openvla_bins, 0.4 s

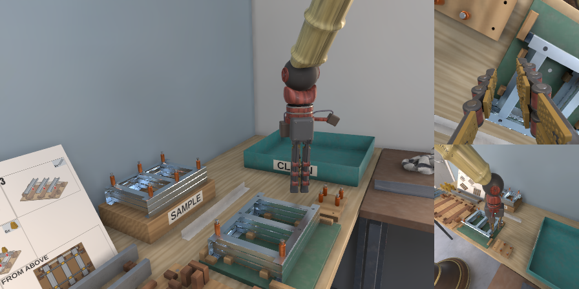R 212 99 768, 6 96 28, -7 29 -96, 26. Base. Camera 431, -7 -95 -30

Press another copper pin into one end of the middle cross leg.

178 124 160 129 128 129 51 128 128 128
